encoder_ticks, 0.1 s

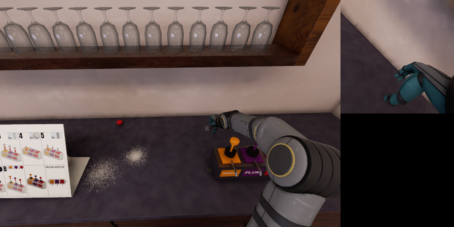R joints 44 24 37 105 -27 12 12, 580 -78 117, 15 -1 -99, 99 -5 15, 48, tips 13 9 105, 18 69 105, 4 70 105. Torso joints 578. Base. Camera 26 155 662, 78 -3 -63, -4 -100 0
2550,2318,2473,3239,1737,2180,2188,48,13,9,105,18,69,105,4,70,105,578,0,0,2048

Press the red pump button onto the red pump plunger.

2523,2328,2448,3233,1724,2171,2202,48,13,9,105,18,69,105,4,70,105,578,0,0,2048
